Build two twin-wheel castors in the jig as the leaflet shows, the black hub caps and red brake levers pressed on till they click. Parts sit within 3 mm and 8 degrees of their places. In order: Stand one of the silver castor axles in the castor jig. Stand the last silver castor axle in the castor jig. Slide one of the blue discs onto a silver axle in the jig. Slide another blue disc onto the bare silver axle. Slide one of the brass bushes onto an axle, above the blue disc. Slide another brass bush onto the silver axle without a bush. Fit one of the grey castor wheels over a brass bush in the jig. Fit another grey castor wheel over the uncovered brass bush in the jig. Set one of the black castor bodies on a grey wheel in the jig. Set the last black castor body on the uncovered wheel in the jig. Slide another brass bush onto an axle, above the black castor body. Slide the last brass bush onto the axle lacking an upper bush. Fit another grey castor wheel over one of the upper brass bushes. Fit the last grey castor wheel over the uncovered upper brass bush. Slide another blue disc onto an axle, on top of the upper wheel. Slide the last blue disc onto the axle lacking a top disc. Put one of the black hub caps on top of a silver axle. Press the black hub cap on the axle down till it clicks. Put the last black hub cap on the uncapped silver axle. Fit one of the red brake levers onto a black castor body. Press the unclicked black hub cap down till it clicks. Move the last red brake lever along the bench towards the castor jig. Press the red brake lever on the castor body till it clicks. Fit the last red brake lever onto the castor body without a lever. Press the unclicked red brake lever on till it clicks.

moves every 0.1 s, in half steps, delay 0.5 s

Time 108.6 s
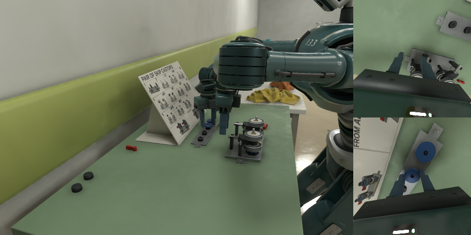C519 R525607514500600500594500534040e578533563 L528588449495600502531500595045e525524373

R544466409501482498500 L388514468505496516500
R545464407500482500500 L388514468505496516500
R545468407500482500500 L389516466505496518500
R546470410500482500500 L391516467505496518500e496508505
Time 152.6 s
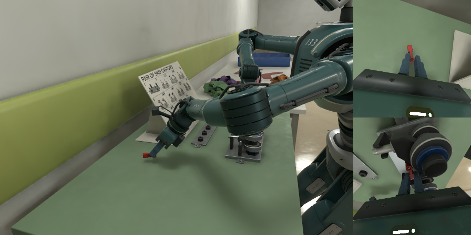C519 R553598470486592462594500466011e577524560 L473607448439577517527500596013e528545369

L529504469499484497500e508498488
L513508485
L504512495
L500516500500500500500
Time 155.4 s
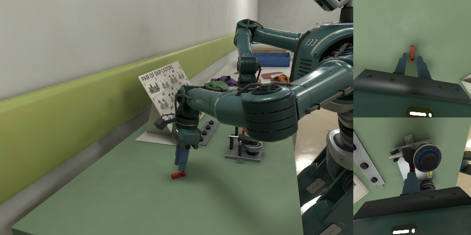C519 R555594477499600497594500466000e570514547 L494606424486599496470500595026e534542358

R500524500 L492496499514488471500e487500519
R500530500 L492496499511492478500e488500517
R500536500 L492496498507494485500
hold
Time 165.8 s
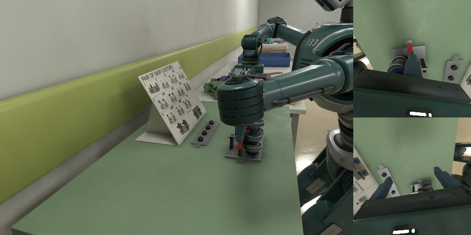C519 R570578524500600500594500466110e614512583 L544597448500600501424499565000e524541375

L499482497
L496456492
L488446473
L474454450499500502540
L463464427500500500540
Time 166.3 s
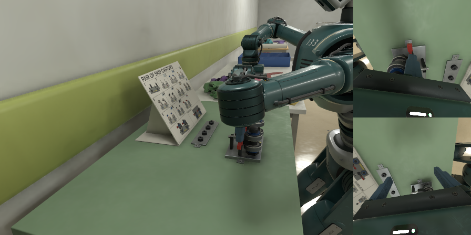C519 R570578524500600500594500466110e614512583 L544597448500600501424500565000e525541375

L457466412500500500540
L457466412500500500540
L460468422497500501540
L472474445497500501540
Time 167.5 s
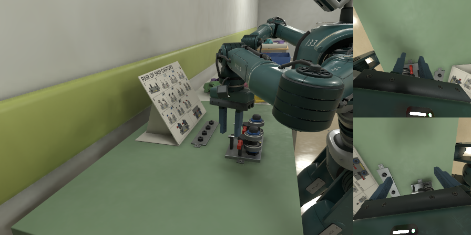C519 R569578524500600500594500466110e614512583 L530578421500600501424500564038e543533347

hold
hold
hold
hold
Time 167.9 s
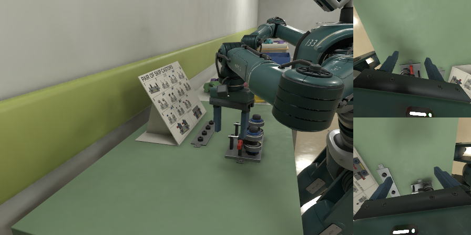C519 R569578524500600500594500466110e614512583 L530578421500600500424500565074e543533347

hold
hold
hold
hold
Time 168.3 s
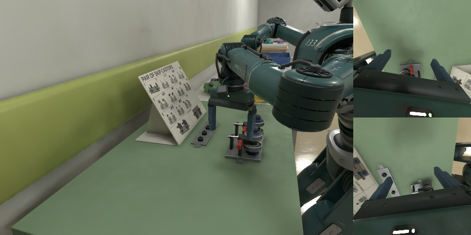C519 R569578524500600500594500466110e614512583 L530579421500600500424500565109e543533347

hold
hold
hold
hold
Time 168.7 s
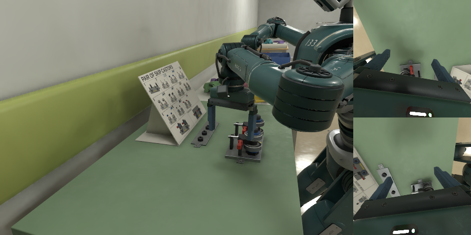C519 R569578524500600500594500466110e614512583 L530579421500600500424500565110e543533347

hold
hold
hold
hold
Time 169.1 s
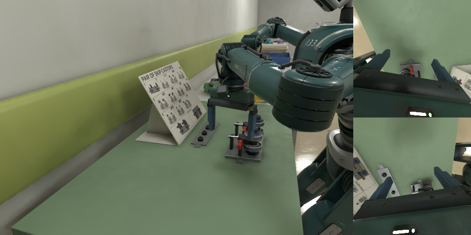C519 R569578524500600500594500466110e614512583 L530579421500600500424500565110e543533347

done
